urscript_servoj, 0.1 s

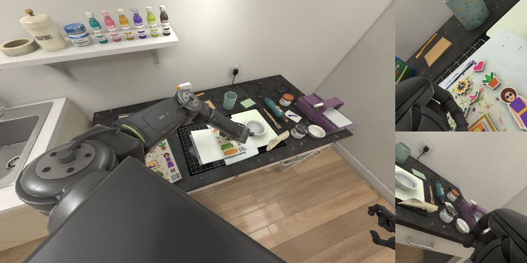R joints -50 52 42 130 70 -40 -9, 379 -380 234, 28 9 -96, 91 28 30, 22, tips 14 15 90, 14 63 92, 6 37 62, -8 34 55, -18 33 50. L joints 72 11 -118 67 49 -74 129, 566 113 37, 0 0 -100, -65 -76 0, 0, tips 15 -34 90, 17 -42 91, 5 -36 58, -9 -34 52, -18 -33 47. Torso joints 794. Base. Head 31 54. Camera 116 36 694, 49 31 -81, 52 -85 0
servoj([-0.8762, 0.9080, 0.7305, 2.2713, 1.2269, -0.7028, -0.1562]) # right
rq_move(185) # right
set_thumb([0.014, 0.015, 0.090]) # right
set_index([0.014, 0.063, 0.092]) # right
set_middle([0.006, 0.037, 0.062]) # right
set_ring([-0.008, 0.034, 0.055]) # right
set_little([-0.018, 0.033, 0.050]) # right
servoj([1.2573, 0.1900, -2.0668, 1.1695, 0.8479, -1.2884, 2.2431]) # left
rq_move(255) # left
set_thumb([0.015, -0.034, 0.090]) # left
set_index([0.017, -0.042, 0.091]) # left
set_middle([0.005, -0.036, 0.058]) # left
set_ring([-0.009, -0.034, 0.052]) # left
set_little([-0.018, -0.033, 0.047]) # left
set_torso([0.794])
set_base([0.000, 0.000, 0.0000])
set_head([0.5493, 0.9497])

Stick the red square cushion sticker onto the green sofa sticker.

servoj([-0.8756, 0.9082, 0.7279, 2.2699, 1.2255, -0.7012, -0.1563]) # right
rq_move(184) # right
servoj([1.3696, 0.2678, -2.0957, 1.3644, 0.8812, -1.3346, 2.2721]) # left
rq_move(242) # left
set_thumb([0.015, -0.024, 0.091]) # left
set_index([0.016, -0.053, 0.091]) # left
set_middle([0.005, -0.036, 0.062]) # left
set_ring([-0.009, -0.033, 0.054]) # left
set_little([-0.018, -0.033, 0.049]) # left
set_base([0.000, 0.000, -0.0002])
set_head([0.5481, 0.9488])
